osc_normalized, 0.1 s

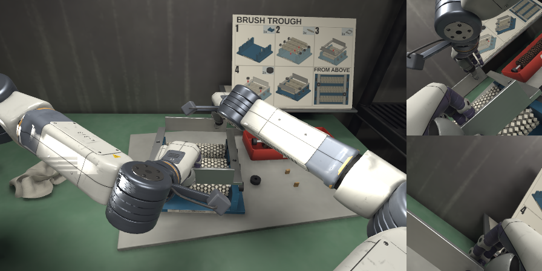R 680 -205 148, 39 9 -92, 90 19 40, 4, tips 15 37 124, 21 55 126, 4 56 124, -13 53 122, -28 52 109. L 461 -172 137, 45 -9 -89, -88 10 -46, 1, tips 16 -37 124, 22 -55 125, 4 -51 124, -13 -50 122, -27 -50 108. Base. Camera 77 -231 507, 82 9 -56, 13 -99 4

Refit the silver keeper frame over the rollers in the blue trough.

[0.004, 0.001, -0.014, 0.000, 0.000, 0.000, 1.00, 0.006, 0.023, -0.008, 0.000, -0.007, -0.002, 0.000, -0.008, 0.001, 0.000, 0.000, 0.000, 0.000, 0.000, 0.000, 0.003, -0.001, -0.011, 0.000, 0.000, 0.000, 0.99, 0.000, 0.000, 0.000, 0.000, 0.000, 0.000, 0.000, 0.000, 0.000, 0.000, 0.000, 0.000, 0.000, 0.000, 0.000, 0.000, 0.000, 0.000]
